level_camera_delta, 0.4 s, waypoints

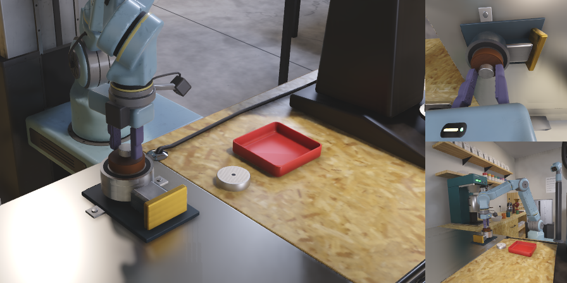R -108 578 951, 0 100 0, 79 0 -61, 34. Camera 1597, 1 51 86, 100 -3 0

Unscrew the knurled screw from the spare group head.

R487500494500605500500
